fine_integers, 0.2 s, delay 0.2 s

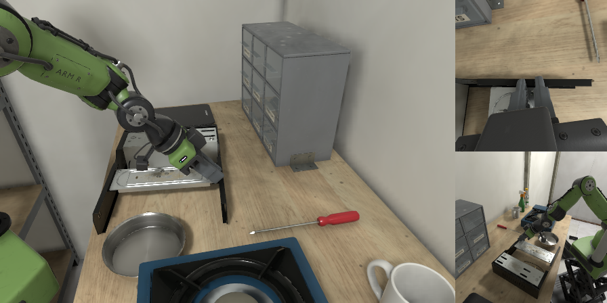R 231 509 937, 42 49 -77, 76 -66 -1, 13. Camera 563 84 1335, -48 69 -54, 83 56 -2
23102,50896,93746,-24651,-11197,-8896,1321

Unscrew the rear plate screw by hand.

23114,50815,93820,-26919,-7409,-9777,1321
